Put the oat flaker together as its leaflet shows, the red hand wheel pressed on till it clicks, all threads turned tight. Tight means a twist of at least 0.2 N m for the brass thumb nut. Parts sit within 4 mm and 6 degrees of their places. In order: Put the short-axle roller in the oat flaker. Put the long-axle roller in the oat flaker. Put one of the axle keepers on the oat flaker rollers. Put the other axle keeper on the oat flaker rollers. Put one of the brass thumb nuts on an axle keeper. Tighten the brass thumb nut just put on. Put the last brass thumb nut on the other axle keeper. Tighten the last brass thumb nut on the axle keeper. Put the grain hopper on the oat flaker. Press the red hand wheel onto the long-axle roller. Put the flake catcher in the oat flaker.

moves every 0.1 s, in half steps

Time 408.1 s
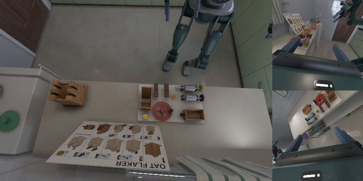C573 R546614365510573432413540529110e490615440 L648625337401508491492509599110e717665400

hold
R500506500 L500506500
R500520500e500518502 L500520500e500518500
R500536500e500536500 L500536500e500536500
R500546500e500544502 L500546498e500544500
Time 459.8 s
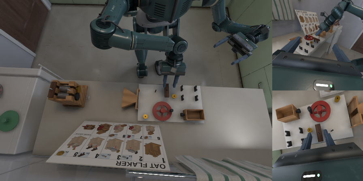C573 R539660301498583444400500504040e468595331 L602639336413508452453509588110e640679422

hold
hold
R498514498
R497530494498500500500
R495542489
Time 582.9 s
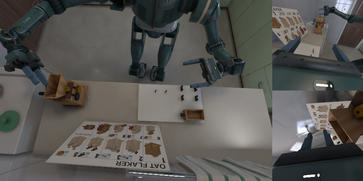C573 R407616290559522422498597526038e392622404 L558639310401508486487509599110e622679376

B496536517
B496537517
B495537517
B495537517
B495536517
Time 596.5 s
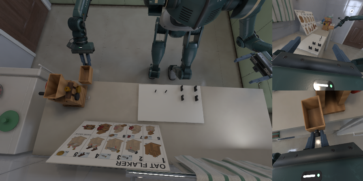C573 R422668337498580440400498500018e447606439 L620639314404508471472509596110e675679390

R442526502500494502500
R442518497500494500500
R442514493500496500500
R449510491500496502500
R458510494
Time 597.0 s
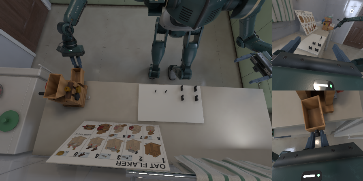C573 R406673336501580440400498495018e444611431 L620639314404508471472509596110e675679390

R476504496498498500500
hold
R500500500500500500500
hold
hold
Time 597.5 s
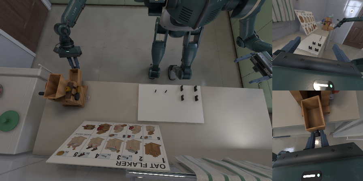C573 R403674336502580440400498494018e443612429 L620639314404508471472509596110e675679390

hold
R500502500
R498506498
R498508496
R497504492
R497500492
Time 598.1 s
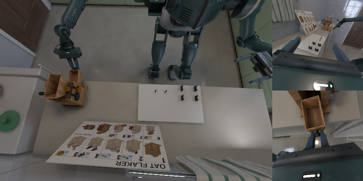C573 R403675335502580440400498494018e443612428 L620639314404508471472509596110e675679390

R497500494
R495500493
R495500493
R497498494
R501498494500502500500
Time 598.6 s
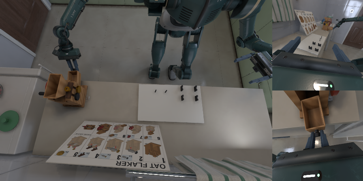C573 R402675333502580440400498494018e442612426 L620639314404508471472509596110e675679390

R503500492500506500500
R505500490500508500500
R507500493500508500500
R507500495500508500500
hold
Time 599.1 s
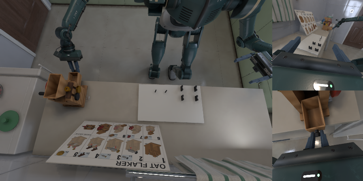C573 R403675331497580440400498501018e442612426 L620639314404508471472509596110e675679390

hold
hold
hold
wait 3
R503500490498504500500
R506500478498508500500
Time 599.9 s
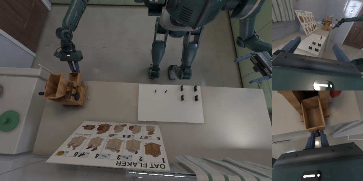C573 R404676330496580440400498503018e442612426 L620639314404507471472510596110e675679390

R505502466500508500500
R504502456
R501502448500502500500
R497502447
R496500453
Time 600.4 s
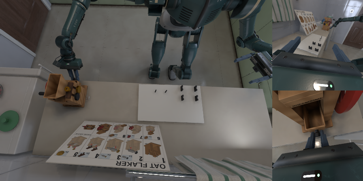C573 R404676317495580440400498506018e440614416 L620639314404508471472509596110e675679390

R497500464
R500500478
hold
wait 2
R500500500
R498502496
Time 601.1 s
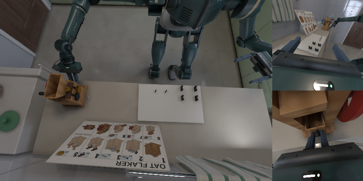C573 R404676313495580440400498506018e440615411 L620639314404508471472509596110e675679390

R499502492
R499502490
R499502490
R499502492
R499500490
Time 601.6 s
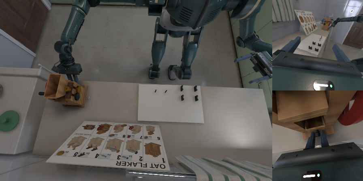C573 R403677311495580440400498506018e440616409 L620639314404507472472510596110e675679390

R500500500
hold
hold
hold
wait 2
R500500500500500500516
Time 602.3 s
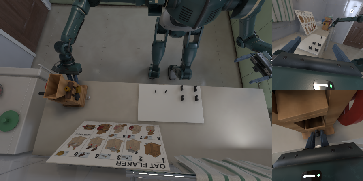C573 R403677311494580440400498506018e440616409 L620639314404508471472509596110e675679390

hold
hold
hold
R500498502
R501490512
